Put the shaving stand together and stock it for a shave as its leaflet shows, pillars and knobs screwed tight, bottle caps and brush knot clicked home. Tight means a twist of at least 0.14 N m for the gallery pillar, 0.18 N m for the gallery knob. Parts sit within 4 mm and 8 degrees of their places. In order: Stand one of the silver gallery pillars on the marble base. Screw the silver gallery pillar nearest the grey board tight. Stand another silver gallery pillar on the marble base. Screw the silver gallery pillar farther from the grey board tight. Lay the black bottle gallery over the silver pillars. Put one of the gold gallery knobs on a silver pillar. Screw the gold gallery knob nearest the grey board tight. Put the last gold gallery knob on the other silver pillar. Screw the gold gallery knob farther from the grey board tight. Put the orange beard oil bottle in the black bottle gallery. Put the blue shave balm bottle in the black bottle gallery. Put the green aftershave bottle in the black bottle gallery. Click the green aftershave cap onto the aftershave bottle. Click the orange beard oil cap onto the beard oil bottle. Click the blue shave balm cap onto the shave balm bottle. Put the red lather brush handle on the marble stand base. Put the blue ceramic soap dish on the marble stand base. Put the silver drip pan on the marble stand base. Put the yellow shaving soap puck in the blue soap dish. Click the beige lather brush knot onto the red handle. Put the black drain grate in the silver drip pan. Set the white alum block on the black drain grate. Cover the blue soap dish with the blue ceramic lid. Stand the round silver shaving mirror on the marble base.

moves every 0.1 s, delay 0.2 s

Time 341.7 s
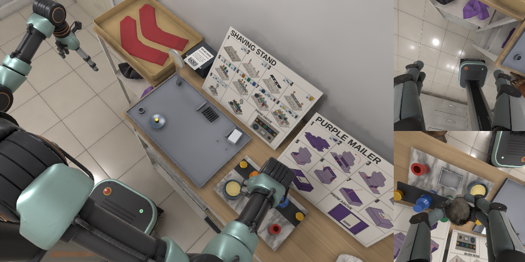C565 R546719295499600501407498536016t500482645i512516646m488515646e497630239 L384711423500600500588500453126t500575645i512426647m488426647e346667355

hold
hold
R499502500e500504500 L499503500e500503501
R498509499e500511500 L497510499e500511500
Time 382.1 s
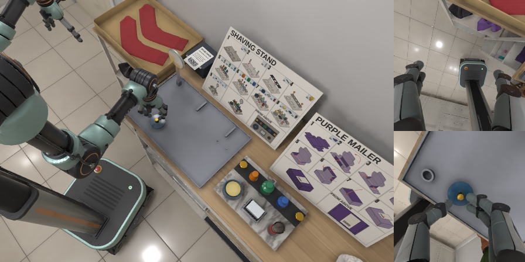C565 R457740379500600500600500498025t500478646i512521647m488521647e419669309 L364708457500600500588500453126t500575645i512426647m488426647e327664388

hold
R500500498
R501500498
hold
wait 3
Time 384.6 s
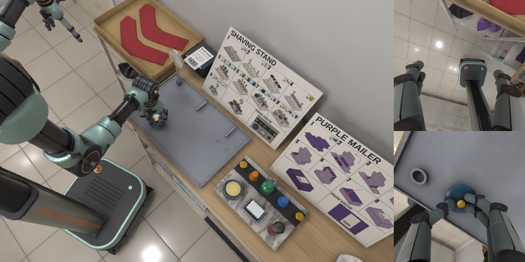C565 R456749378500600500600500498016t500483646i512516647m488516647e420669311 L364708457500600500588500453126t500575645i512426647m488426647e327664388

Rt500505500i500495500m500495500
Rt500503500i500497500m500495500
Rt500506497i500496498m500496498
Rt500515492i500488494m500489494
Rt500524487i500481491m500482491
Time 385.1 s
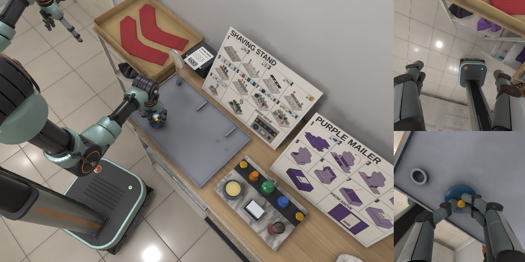C565 R456749378500600500600500498007t500488646i512512647m488512647e420669311 L364708457500600500588500453126t500575645i512426647m488426647e327664388

Rt500524486i500481491m500481491
R500497499i500481490
R502489497i500481491
R506480493500501500500
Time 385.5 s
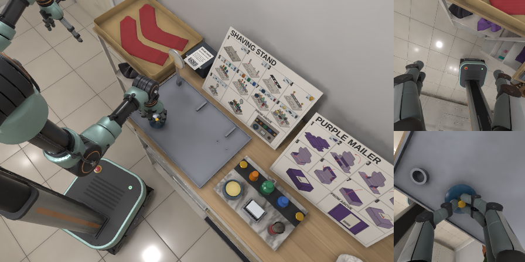C565 R456749378500600500600500498002t500491644i512510646m488510646e420669311 L364708457500600500588500453126t500575645i512426647m488426647e327664388

R519476481500503500500t500523487
R532477468500505500500
R542480458500507499500
R545483455500508499500
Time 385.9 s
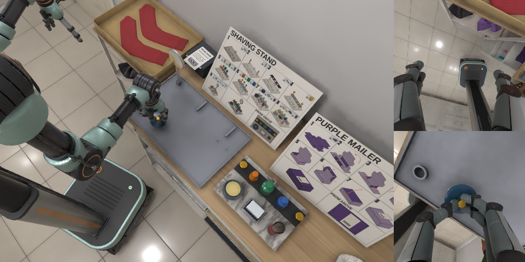C565 R462741373500600500600500495002t500491644i512510646m488510646e427668302 L364708457500600500588500453126t500575645i512426647m488426647e327664388

R547486454500510499500
R547488454500511499500
R547489454500512499500
R546491455500512499500
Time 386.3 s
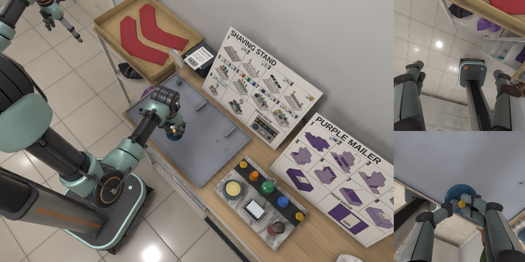C565 R482735354502600500598498482002t500491644i512511646m488509646e447659283 L364708457500600500588500453126t500575645i512426647m488426647e327664388

R547492454499512499500
R547493453499511499500
R547494453500511498500
R546495454500510498500
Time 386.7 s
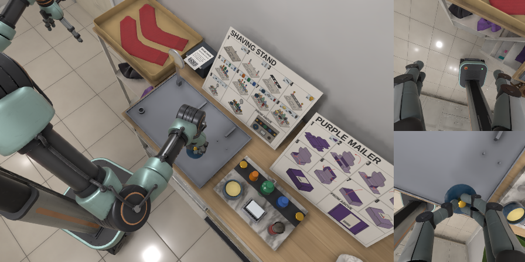C565 R502731335503600499594497465002t500491644i512511646m488509646e465641271 L364708457500600500588500453126t500575645i512426647m488426647e327664388

R547496453499509499500
R544499456499508499500
R537502463500506499500
R525505474500503499500
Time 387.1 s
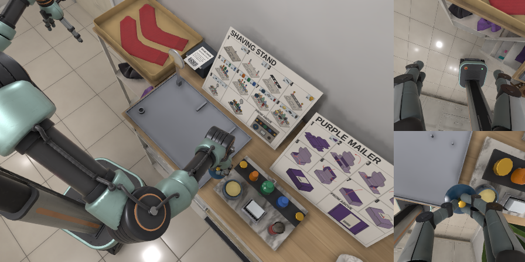C565 R522730315504600497588495453002t500491644i512511646m488509646e474629268 L364708457500600500588500453126t500575645i512426647m488426647e327664388

R512504486
hold
hold
hold
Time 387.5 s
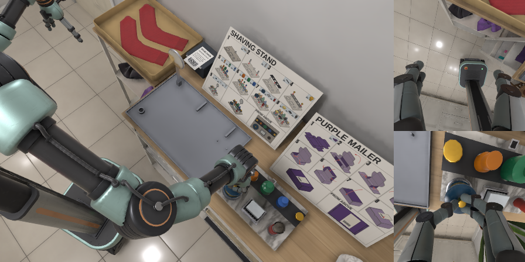C565 R532732306504600497586495449002t500491644i512511646m488509646e474630270 L364708457500600500588500453126t500575645i512426647m488426647e327664388

hold
hold
hold
R498498500
hold
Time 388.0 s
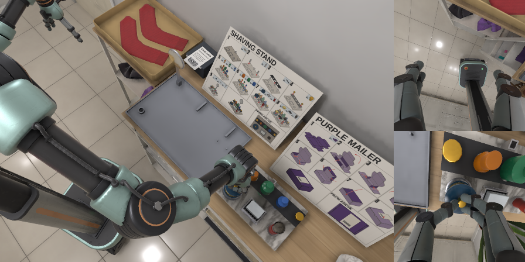C565 R532732306505600497586495449002t500491644i512511646m488509646e474630269 L364708457500600500588500453126t500575645i512426647m488426647e327664388

hold
hold
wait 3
R498507500
R497515500501500499500
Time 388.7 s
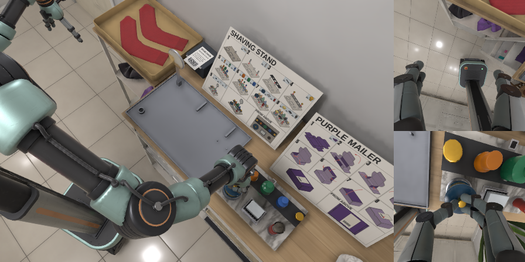C565 R532732306505600497586494449002t500491644i512511646m488509646e474630269 L364708457500600500588500453126t500575645i512426647m488426647e327664388

R497516500
R498509499500500499500
R498505500
R498505499
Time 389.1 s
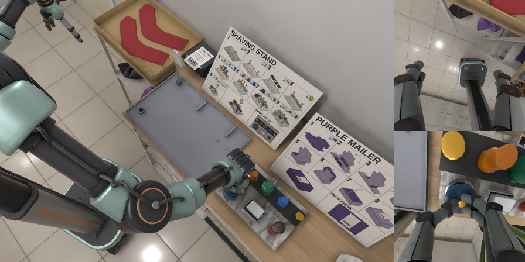C565 R531738306505600498586494449002t500491644i512511646m488509646e472636272 L364708457500600500588500453126t500575645i512426647m488426647e327664388

R499504499
R499503500
R499502500
hold
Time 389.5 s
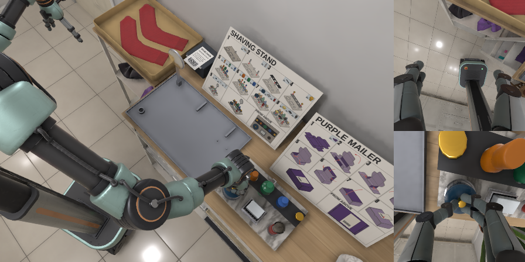C565 R531741306506600498586494449002t500491644i512511646m488509646e471638274 L364708457500600500588500453126t500575645i512426647m488426647e327664388

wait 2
Rt500517491i500485493m500487494
Rt500506497i500495498m500495498
Rt500499500i500501500m500501500
Rt500498500i500502500m500502500
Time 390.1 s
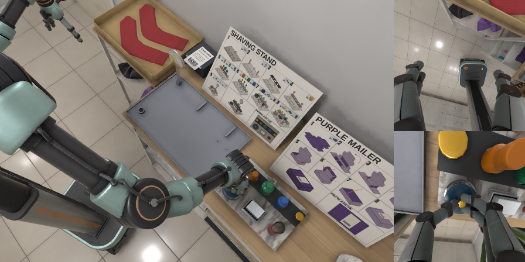C565 R531741306506600498586494449005t500489645i512512646m488511646e471638274 L364708457500600500588500453126t500575645i512426647m488426647e327664388

Rt500497500i500503500m500503500
Rt500496500i500504500m500504500
Rt500492500i500507500m500507500
Rt500491501i500507500m500508500
Rt500491501i500503500m500504500
Rt500493502m500501501
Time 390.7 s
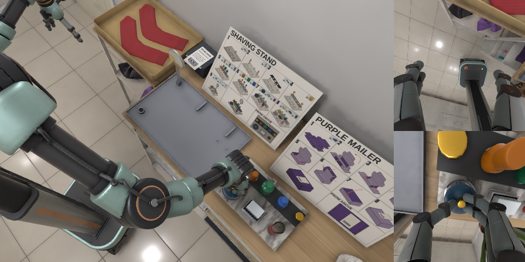C565 R531741306506600498586494449015t500485644i512517646m488516646e471638274 L364708457500600500588500453126t500575645i512426647m488426647e327664388

R498497500t500494501
R499486501t500495501
R498472505500498500500i500502500m500502500
R495462518499495500500t500501500
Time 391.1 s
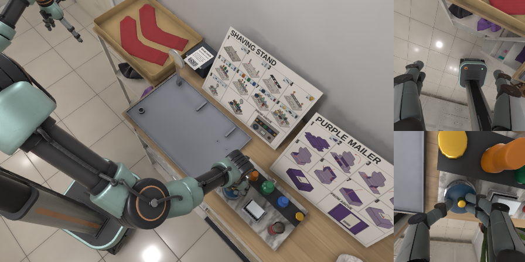C565 R531740306506600498586494449025t500477645i512519646m488519647e471636273 L364708457500600500588500453126t500575645i512426647m488426647e327664388

R491458533498492501500t500502500
R488460547498488502500
R486465555497486502500
R483470557497485502500
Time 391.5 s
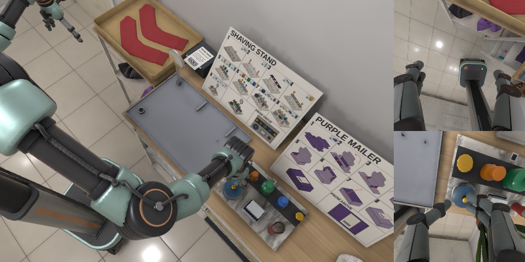C565 R529725316505600496590493457026t500477645i512521646m488520647e477628270 L364708457500600500588500453126t500575645i512426647m488426647e327664388

R482473558496483502500
R480476557496481501500
R478478558496480501500
R477480557495480501500
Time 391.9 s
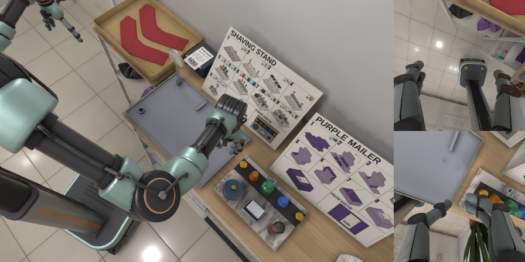C565 R522713341504600492598495480026t500478645i512521646m488521647e474640284 L364708457500600500588500453126t500575645i512426647m488426647e327664388

R476481557495480501500
R474482557495480500500
R472484558495479499500
R471485556495480499500
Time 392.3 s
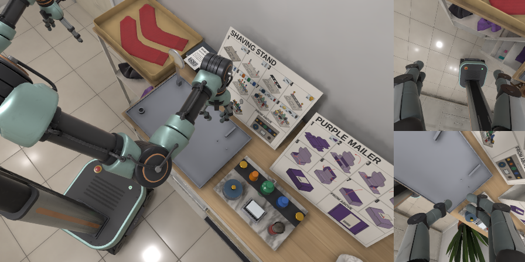C565 R513705365506599487599496509026t500478645i512521646m488521647e465653309 L364708457500600500588500453126t500575645i512426647m488426647e327664388

R471485555495480499500
R470486555495481498500
R468487556496481498500
R467488555496482498500
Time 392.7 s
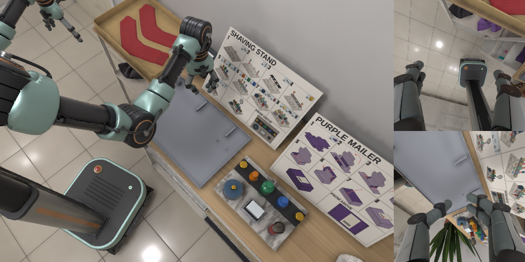C565 R501699389511598482592496539026t500478645i512521646m488521647e452656336 L364708457500600500588500453126t500575645i512426647m488426647e327664388

R465489555497483498500
R464491554497486498500
R463492553498488498500
R468497542499491498500
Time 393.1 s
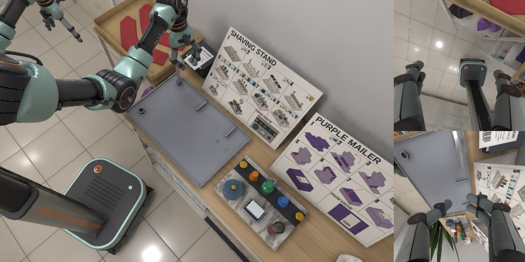C565 R487694413518596481579497561026t500478645i512521646m488521647e439650357 L364708457500600500588500453126t500575645i512426647m488426647e327664388

R476501529500494499500
R487502514500497499500
R496500503
hold
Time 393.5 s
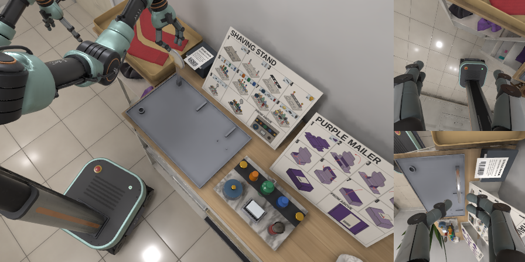C565 R475694430523595481571497570026t500478645i512521646m488521647e432642367 L364708457500600500588500453126t500575645i512426647m488426647e327664388

R500499498
hold
hold
R500499499
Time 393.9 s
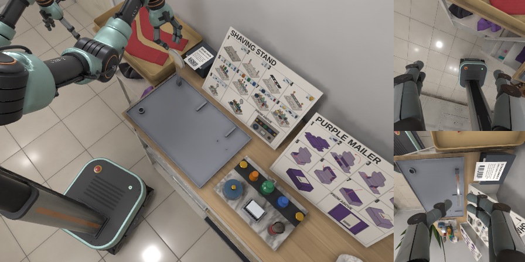C565 R475694430523595481571497570026t500478645i512521646m488521647e432642367 L364708457500600500588500453126t500575645i512426647m488426647e327664388

hold
hold
R500499498
hold
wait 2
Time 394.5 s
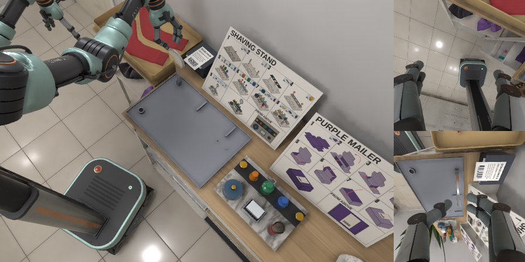C565 R475694430523595481571497570026t500478645i512521646m488521647e432642367 L364708457500600500588500453126t500575645i512426647m488426647e327664388

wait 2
R500508497
R501516495500499501500
R503520494
R504516495
R503511496
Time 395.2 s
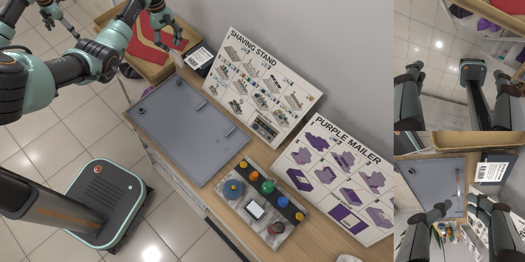C565 R476698429522596481571498571026t500478645i512521646m488521647e433643366 L364708457500600500588500453126t500575645i512426647m488426647e327664388

R501505498
hold
hold
hold
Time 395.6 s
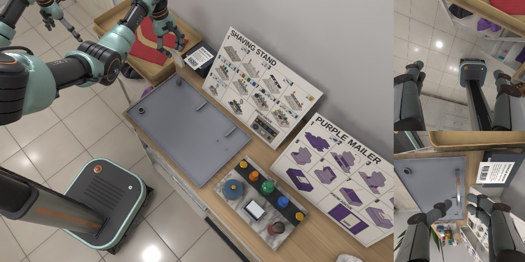C565 R477703428522596481571498571026t500478645i512521646m488521647e434644365 L364708457500600500588500453126t500575645i512426647m488426647e327664388

hold
Rt500504500i500497500m500496500
Rt500505500i500496500m500495500
Rt500505500i500496500m500495500
Rt500505500i500496500m500495500
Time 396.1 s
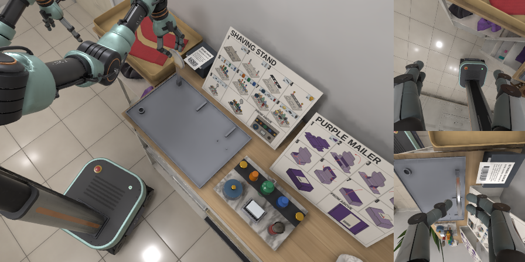C565 R477703428522596481571497571021t500480645i512519646m488518647e434644365 L364708457500600500588500453126t500575645i512426647m488426647e327664388

Rt500505500i500496500m500495500
Rt500505500i500496500m500495500
Rt500505500i500496500m500495500
Rt500505500i500496500m500495500
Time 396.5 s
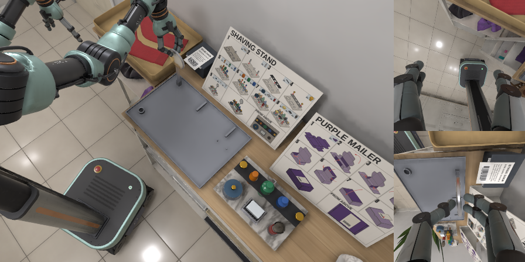C565 R477703428522596481571497571010t500486645i512515646m488513647e434644365 L364708457500600500588500453126t500575645i512426647m488426647e327664388

Rt500505500i500496500m500494500
Rt500501499i500500501m500499499
Rt500510495i500493497m500492496
Rt500519489i500486493m500485492
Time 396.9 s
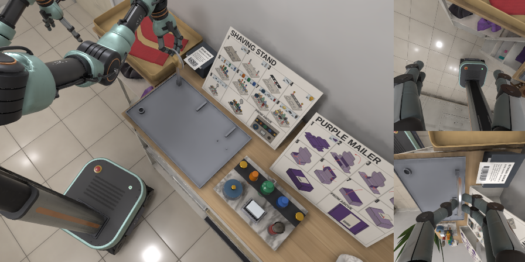C565 R477703428522596481571497571005t500489646i512512647m488510648e434644365 L364708457500600500588500453126t500575645i512426647m488426647e327664388

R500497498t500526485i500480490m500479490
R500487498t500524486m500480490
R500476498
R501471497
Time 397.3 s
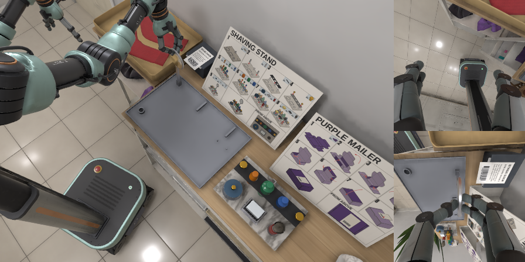C565 R477701428522596481571498571002t500491645i512511646m488509646e434644365 L364708457500600500588500453126t500575645i512426647m488426647e327664388

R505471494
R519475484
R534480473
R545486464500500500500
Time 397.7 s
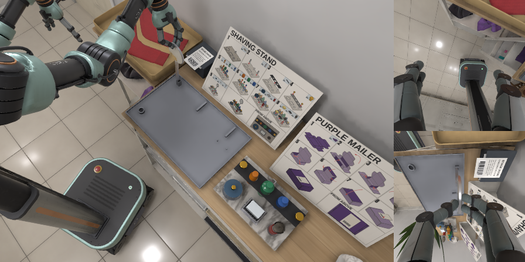C565 R480690426523596481571497571002t500491644i512511646m488509646e435645364 L364708457500600500588500453126t500575645i512426647m488426647e327664388

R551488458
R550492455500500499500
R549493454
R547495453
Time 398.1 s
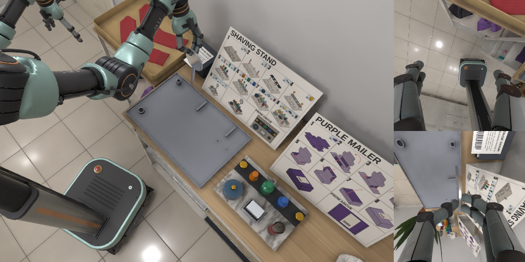C565 R501685409523596482571497571002t500491644i512511646m488509646e448649353 L364708457500600500588500453126t500575645i512426647m488426647e327664388

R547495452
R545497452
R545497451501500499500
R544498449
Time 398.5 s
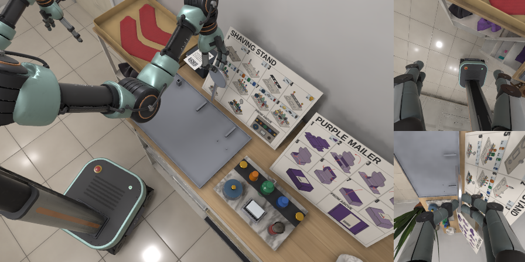C565 R521684390523595482571496571002t500491644i512511646m488509646e464649336 L364708457500600500588500453126t500575645i512426647m488426647e327664388

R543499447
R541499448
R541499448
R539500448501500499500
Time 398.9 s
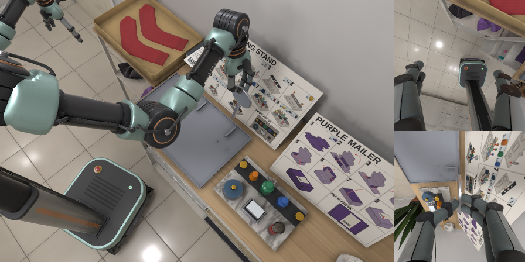C565 R540684368524596482571496571002t500491644i512511646m488509646e477643317 L364708457500600500588500453126t500575645i512426647m488426647e327664388

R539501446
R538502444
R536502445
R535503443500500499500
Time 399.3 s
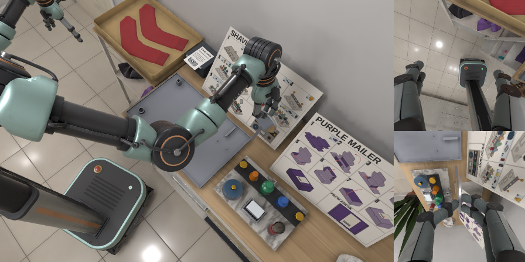C565 R557685346524596483570495571002t500491644i512511646m488509646e484633301 L364708457500600500588500453126t500575645i512426647m488426647e327664388

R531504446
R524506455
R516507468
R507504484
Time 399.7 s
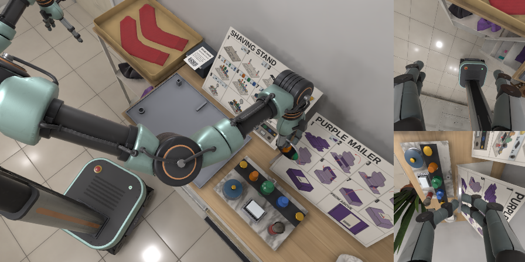C565 R571688323524596483571494571002t500491644i512511646m488509646e488626294 L364708457500600500588500453126t500575645i512426647m488426647e327664388

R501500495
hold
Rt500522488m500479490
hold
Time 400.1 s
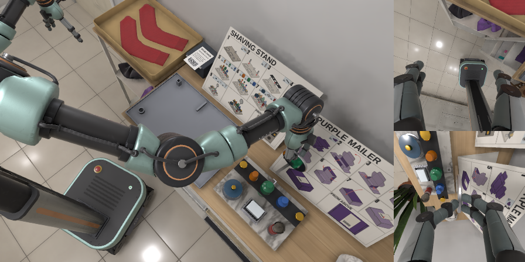C565 R574690319525595483570494571002t500491644i512511646m488509646e488625294 L364708457500600500588500453126t500575645i512426647m488426647e327664388

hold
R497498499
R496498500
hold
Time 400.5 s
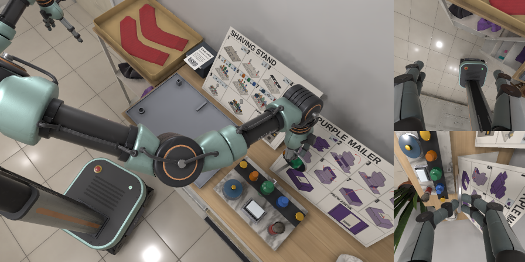C565 R574690319525595483570494571002t500491644i512511646m488509647e488625293 L364708457500600500588500453126t500575645i512426647m488426647e327664388

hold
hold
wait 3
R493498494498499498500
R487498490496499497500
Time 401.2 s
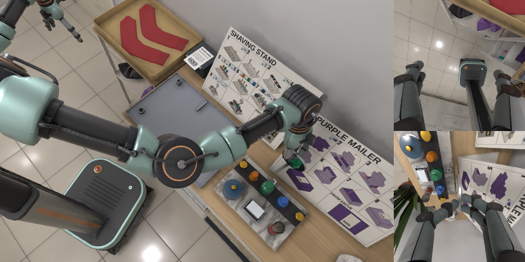C565 R573690320525595483570494571002t500491644i512511646m488509647e488625293 L364708457500600500588500453126t500575645i512426647m488426647e327664388

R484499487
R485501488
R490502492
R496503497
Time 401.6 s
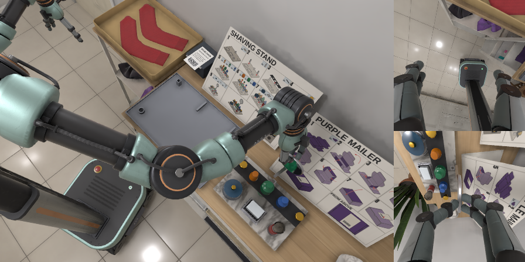C565 R569690316528594480570495572002t500491644i512511646m488509647e487621283 L364708457500600500588500453126t500575645i512426647m488426647e327664388

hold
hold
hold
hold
